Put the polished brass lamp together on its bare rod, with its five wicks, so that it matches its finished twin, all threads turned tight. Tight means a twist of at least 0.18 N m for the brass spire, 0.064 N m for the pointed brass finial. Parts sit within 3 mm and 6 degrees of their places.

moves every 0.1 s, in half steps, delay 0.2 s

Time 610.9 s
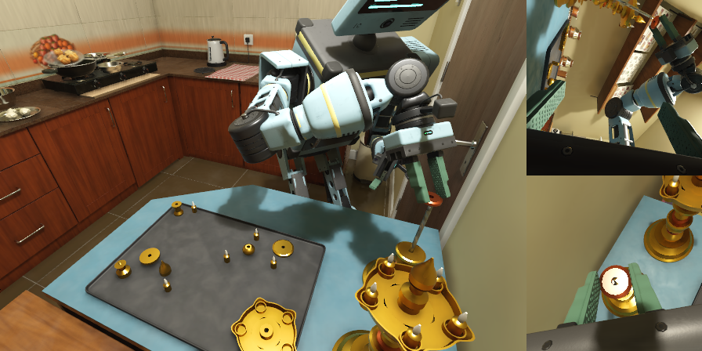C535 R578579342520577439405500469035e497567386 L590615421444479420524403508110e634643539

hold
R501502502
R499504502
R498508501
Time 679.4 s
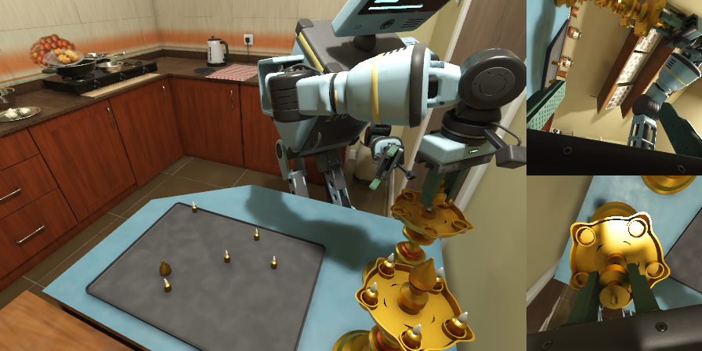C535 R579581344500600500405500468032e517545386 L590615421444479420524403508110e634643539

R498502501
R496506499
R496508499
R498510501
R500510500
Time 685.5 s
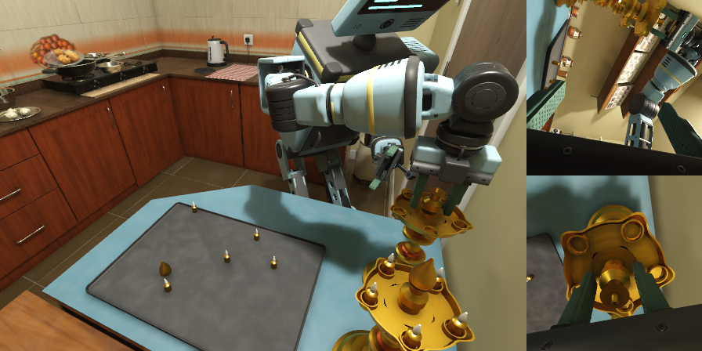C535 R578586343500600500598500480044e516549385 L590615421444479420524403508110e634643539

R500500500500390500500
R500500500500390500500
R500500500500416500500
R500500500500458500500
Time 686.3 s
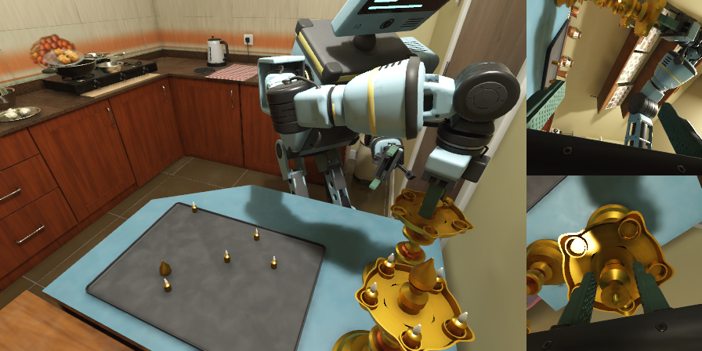C535 R578586343500600501570500571044e516550385 L590615421444479420524403508110e634643539

R500500500500500500464
hold
R498500499500508500500
R499500498500548500500
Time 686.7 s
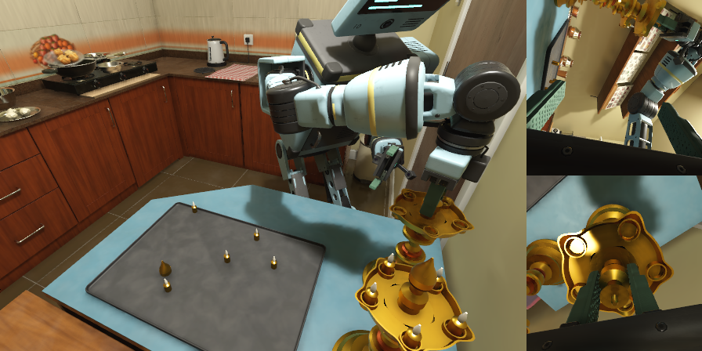C535 R578586344500600501570499572031e516550385 L590615421444479420524403508110e634643539

R499500498500588500500
R499500498501608502500e496494499
R498500499501614502500
R498500499501614502500
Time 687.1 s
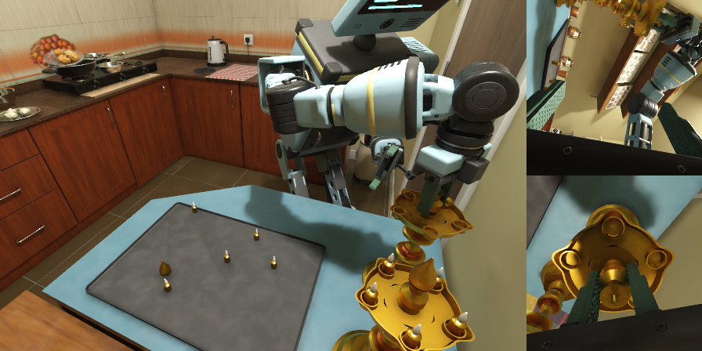C535 R578586344500600501593499536031e516550385 L590615421444479420524403508110e634643539

R498500499501614502500
R498500499502614501500
R498500501502614501500
R498500499502614501500
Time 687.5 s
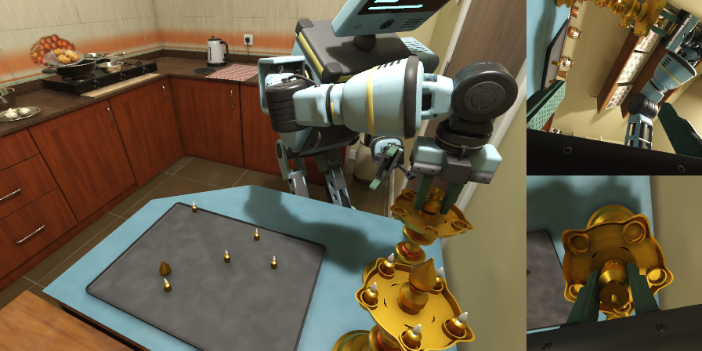C535 R578586344501600500590499456031e515550385 L590615421444479420524403508110e634643539

R498500499503612503500
R498500499503612503500e501490504
R498500501502614501500
R498500501502614501500
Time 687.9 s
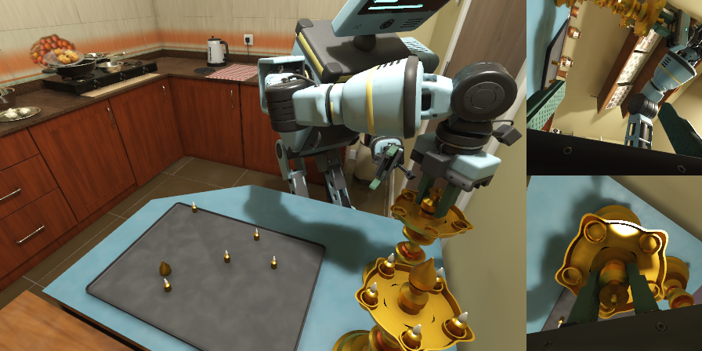C535 R578586344501600500528500404031e515549385 L590615421444479420524403508110e634643539

R498500501502612501500
R498500501502612501500
R498500501502612501500
R500500500502612501500
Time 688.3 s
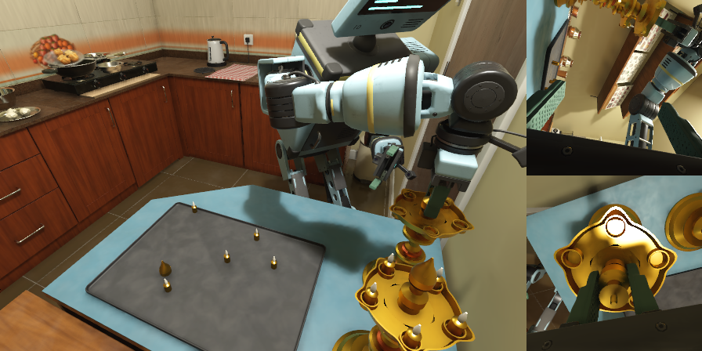C535 R578586343500600500447500415031e515548385 L590615421444479420524403508110e634643539

R500500500502612501500
R500500500502612499500
R498500501500610500500
R498500501501612502500
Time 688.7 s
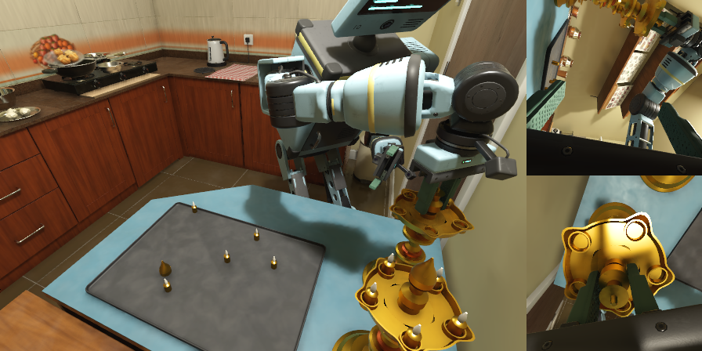C535 R578586344500600500402500482031e515548385 L590615421444479420524403508110e634643539

R498500501502612501500
R500500500502612501500e502492501
R498500501502612501500
R498500501502612501500
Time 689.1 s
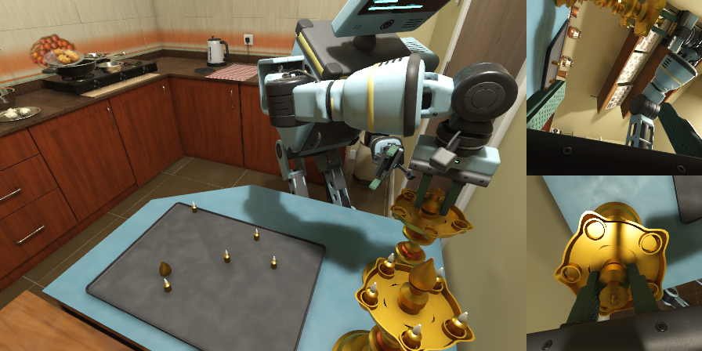C535 R578586344500600500421500561031e515547385 L590615421444479420524403508110e634643539

R498500501502610501500
R498500501502602501500
R498500501502586501500
R498500501502552501500
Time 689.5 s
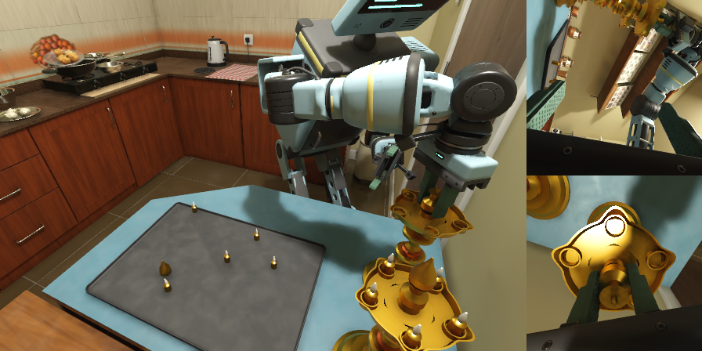C535 R578586343500600499490501600031e515546386 L590615421444479420524403508110e634643539

hold
hold
hold
R500500500502500499512
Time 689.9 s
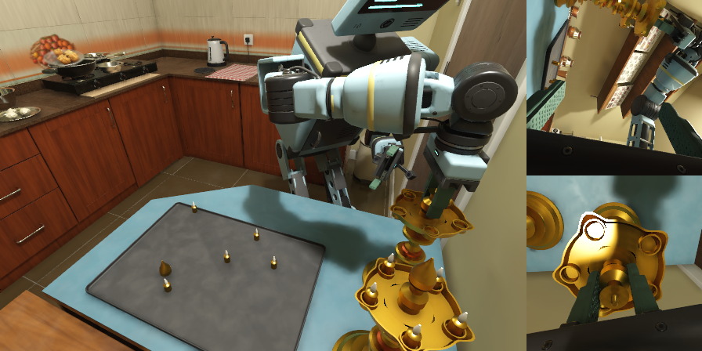C535 R578586343500600500522500598031e515546386 L590615421444479420524403508110e634643539

hold
hold
hold
R500500500500476500500
R500500500500432500500
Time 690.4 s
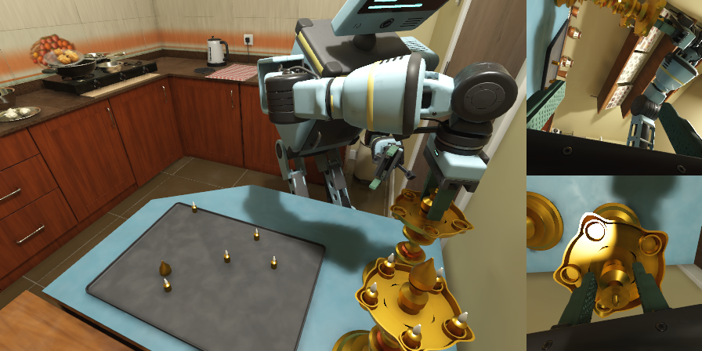C535 R578586343500600500522500598043e515546386 L590615421444479420524403508110e634643539

R500500500500400500500
R500500500498390499500
R500500500498390499500e498498501
R500500500499390498500
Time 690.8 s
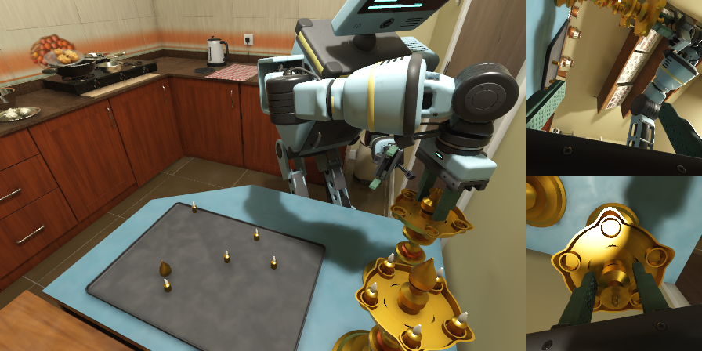C535 R578586343500600501480499598043e515546386 L590615421444479420524403508110e634643539

R500498500499390498500
R500500500498390499500
R500502500498390499500
R500500500500390500500
